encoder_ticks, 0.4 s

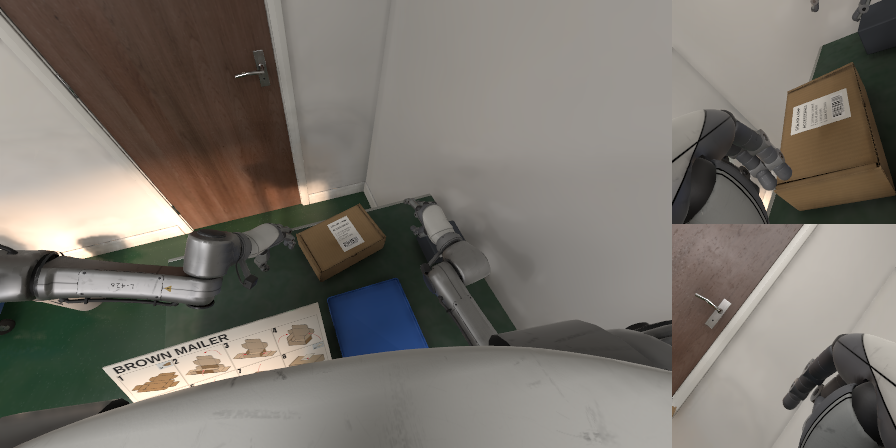R joints -16 20 -13 108 4 -9 12, 536 -300 170, 65 13 -74, 73 14 67, 46, tips 12 8 134, 16 93 136, 7 47 80, -11 43 71. L joints 50 56 -100 126 -1 -46 75, 452 97 187, 3 -4 -100, -72 69 -5, 69, tips 12 -8 134, 25 -94 136, 7 -94 135, -11 -94 131. Torso joints 927. Base. Head -9 57. Camera 123 -10 832, 53 -8 -84, -15 -99 0
1864,2274,1903,3279,2096,1944,2183,46,12,8,134,16,93,136,7,47,80,-11,43,71,2614,2682,913,3480,2040,1529,2905,69,12,-8,134,25,-94,136,7,-94,135,-11,-94,131,927,0,0,2048,1950,2701

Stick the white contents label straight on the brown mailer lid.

done
